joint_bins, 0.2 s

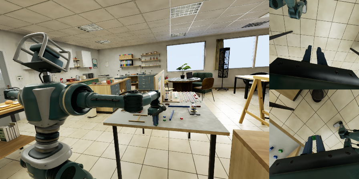R joints 73 91 -80 92 -90 83 -67, 361 -556 94, 0 0 -100, -92 39 0, 13. L joints 72 95 -76 130 -92 86 37, 301 381 112, 0 0 -100, -2 100 0, 19. Torso joints 412. Base. Camera -400 -763 492, 89 41 -19, 41 -91 -7

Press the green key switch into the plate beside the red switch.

128 128 128 128 128 128 128 22 128 128 128 128 128 128 127 44 128 91 144 147
